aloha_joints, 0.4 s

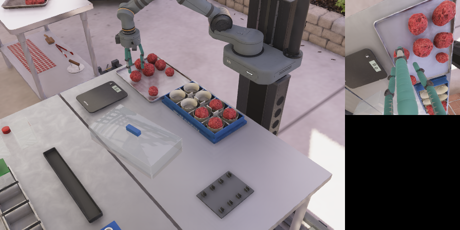R joints 75 -40 45 80 -17 65 15, 460 -401 90, 0 1 -100, -93 -37 0, 69. Torso joints 784. Base. Camera 1223 944 1092, -44 -60 -66, -78 62 -5
[1.302, -0.690, 0.787, 1.390, -0.304, 1.143, 0.261, 0.54, 0.784, 0.000, 0.000, 0.000]

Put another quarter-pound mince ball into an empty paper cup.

[1.309, -0.703, 0.788, 1.407, -0.298, 1.111, 0.279, 0.54, 0.784, 0.000, 0.000, 0.000]
